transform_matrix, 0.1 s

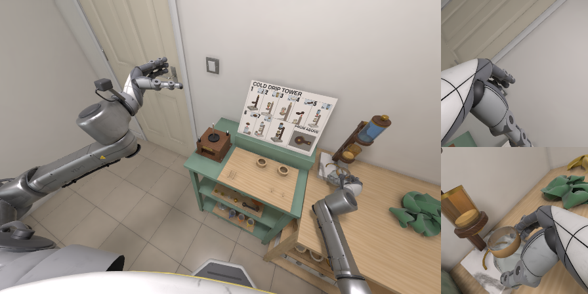R 626 -489 79, 84 3 -54, 4 -100 0, 65, tips 12 8 134, 26 89 135, 7 90 136, -11 47 60. L 580 243 544, 64 -77 1, -76 -64 -14, 104, tips 9 10 133, 25 -112 135, 7 -113 135, -11 -113 131. Base. Camera 131 14 749, 66 11 -75, 17 -99 0
right matrix: 0.536 0.039 0.844 0.626 0.021 -0.999 0.032 -0.489 0.844 0.001 -0.536 0.079; gripper: 0.065; thumb: 0.012 0.008 0.134; index: 0.026 0.089 0.135; middle: 0.007 0.090 0.136; ring: -0.011 0.047 0.060
left matrix: -0.113 -0.759 0.641 0.580 -0.084 -0.636 -0.767 0.243 0.990 -0.140 0.008 0.544; gripper: 0.104; thumb: 0.009 0.010 0.133; index: 0.025 -0.112 0.135; middle: 0.007 -0.113 0.135; ring: -0.011 -0.113 0.131
base: 0.000 0.000 0.000

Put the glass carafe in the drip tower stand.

right matrix: 0.536 0.039 0.843 0.630 0.021 -0.999 0.032 -0.491 0.844 0.001 -0.537 0.078; gripper: 0.050; thumb: 0.011 0.024 0.132; index: 0.025 0.082 0.135; middle: 0.007 0.081 0.134; ring: -0.011 0.046 0.060
left matrix: -0.114 -0.759 0.641 0.580 -0.084 -0.636 -0.768 0.243 0.990 -0.141 0.009 0.543
